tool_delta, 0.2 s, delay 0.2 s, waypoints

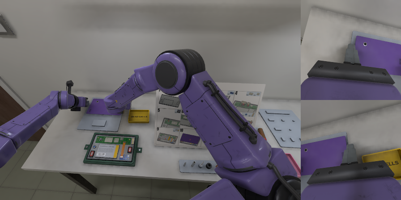R -142 569 515, 1 77 64, 100 4 -6, 0. L -362 569 529, 7 77 64, 100 -4 -6, 0. Base. Head -26 46. Camera 601, 0 72 70, 100 0 0

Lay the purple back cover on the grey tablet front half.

R498496503500500499500 L497502503500501499501 B500500500
